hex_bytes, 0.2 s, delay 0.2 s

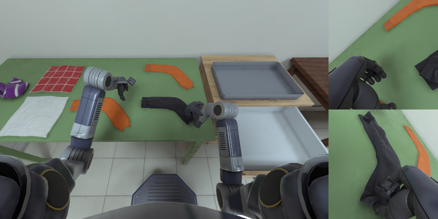R 143 594 346, -1 100 3, -59 -3 81, 18, tips 15 30 125, 21 63 126, 4 63 125, -13 54 122, -28 90 109. L -208 508 441, 0 100 0, 0 0 -100, 53, tips 15 -13 125, 21 -81 126, 4 -81 125, -13 -81 122, -27 -83 109. Base. Head 0 56. Camera 1411, 0 83 56, 100 0 0

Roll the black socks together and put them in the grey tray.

8008067FF800800800FFF80282D7FD8007D07FD8007DF8018007F4805800800800800800800800800800734800800800800800800800800800800800800800800800800800800800800
